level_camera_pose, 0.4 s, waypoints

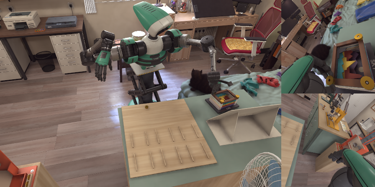R -204 616 882, 0 100 0, -27 0 -96, 96, tips 15 -12 123, 21 106 124, 4 106 125, -13 107 122, -28 104 102. L 526 822 950, 1 100 0, -62 0 -78, 20, tips 15 -29 124, 24 -64 126, 6 -65 125, -10 -40 66, -21 -40 59. Base. Camera 925, 0 66 75, 100 0 0
R449654470500600500473500404096t500500500i500500500m500500500r500500500l500500500 L632705488501600500438500422020t500500500i500500500m500500500r500500500l500500500 B500500500

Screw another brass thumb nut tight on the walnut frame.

R449654470500600500474500403096 L632706488501600500401501489002t501490497i499506498m500507497r500500497l500500498
